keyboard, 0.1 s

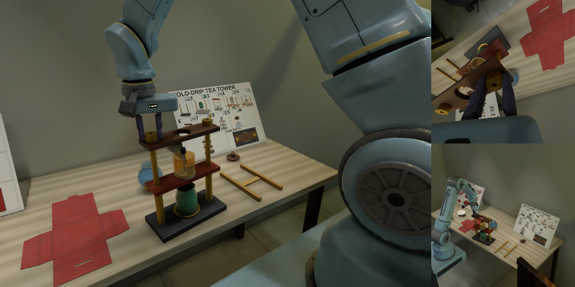R -162 204 518, 0 100 0, -96 0 -27, 27. Camera 477, 0 40 92, 100 1 0

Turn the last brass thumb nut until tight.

> w2 e12 x26
